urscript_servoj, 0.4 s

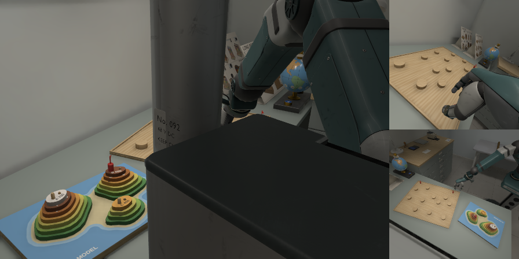R joints -53 44 85 9 27, 455 579 133, -14 27 -95, 85 53 3, 22, tips 15 21 124, 15 73 125, 6 43 74. Torso joints 598. Base. Camera -224 -1 541, 64 65 -40, 72 -70 3
servoj([-0.9314, 0.7698, 1.4876, 0.1503, 0.4764])
rq_move(197)
set_thumb([0.015, 0.021, 0.124])
set_index([0.015, 0.073, 0.125])
set_middle([0.006, 0.043, 0.074])
set_torso([0.598])
set_base([0.000, 0.000, 0.0000])

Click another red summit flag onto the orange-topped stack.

servoj([-0.7836, 0.7946, 1.4781, 0.1068, 0.5974])
rq_move(196)
set_index([0.015, 0.072, 0.125])
set_middle([0.006, 0.044, 0.073])
set_base([0.000, 0.000, 0.0001])
